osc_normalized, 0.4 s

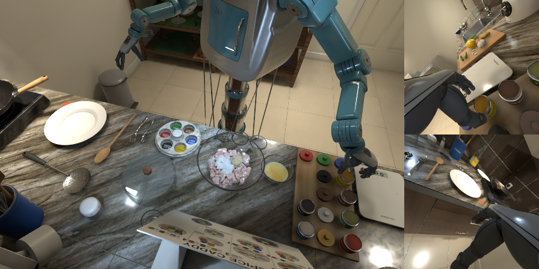R 382 -405 103, 0 0 -100, 100 0 0, 96, tips 15 -12 123, 21 106 124, 4 106 125. L 68 646 82, 0 0 -100, 71 -70 0, 59, tips 15 -10 124, 24 -84 125, 7 -84 125. Base. Camera 728 645 796, -38 -50 -78, -79 61 -1

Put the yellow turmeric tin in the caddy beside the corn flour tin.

[0.000, 0.000, 0.000, 0.000, 0.000, 0.000, -1.00, 0.000, 0.000, 0.000, 0.000, 0.000, 0.000, 0.000, 0.000, 0.000, 0.002, 0.001, -0.170, 0.000, 0.000, 0.000, -0.23, 0.000, 0.000, 0.000, 0.000, 0.000, 0.000, 0.000, 0.000, 0.000, 0.000, 0.000, 0.000]
